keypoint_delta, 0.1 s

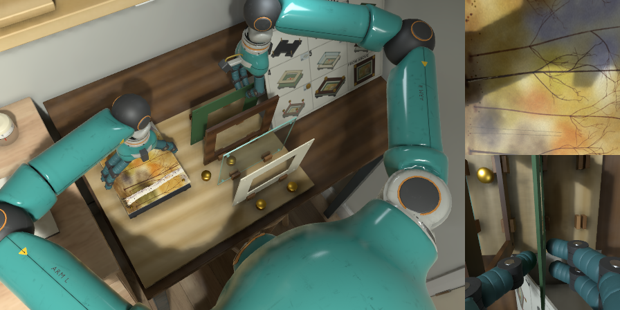R 109 767 607, 0 100 0, -55 0 83, 9, tips 0 -14 145, 12 11 147, -12 13 146. L -134 883 444, -2 100 2, 84 1 54, 126, tips 0 89 137, 12 -87 138, -12 -88 137. Base. Camera 1728, 9 87 48, 100 -10 0

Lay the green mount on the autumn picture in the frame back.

R500500500496500506504500494t500504500i500495500m500496500 L500511500500500500500500500t500495503i500505503m500502501 B500500500
